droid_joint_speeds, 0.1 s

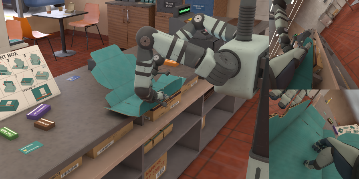R joints 110 8 33 83 -1 -16 -70, 538 9 955, 0 1 -100, 32 95 1, 45, tips 13 11 104, 18 69 105, 3 69 105, -11 71 102. L joints 120 20 -8 119 -52 -7 -98, 387 115 960, 7 -31 -95, -17 93 -32, 24, tips 47 -87 63, 22 -118 84, 3 -129 85, -10 -120 84. Torso joints 817. Base. Camera -327 1323 1654, 53 -75 -39, -82 -58 -2

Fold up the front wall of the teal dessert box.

[0.00, 0.00, 0.00, 0.00, 0.00, 0.00, 0.00, 0.43, 0.000, 0.000, 0.000, 0.000, 0.000, 0.000, 0.000, 0.000, 0.000, 0.000, 0.000, 0.000, -0.18, -0.10, 0.17, -0.55, 0.13, -0.12, 0.39, 0.70, 0.000, 0.000, 0.000, 0.000, 0.000, 0.000, 0.000, 0.000, 0.000, 0.013, 0.011, 0.012, 0.000, 0.000, 0.000, 0.00]
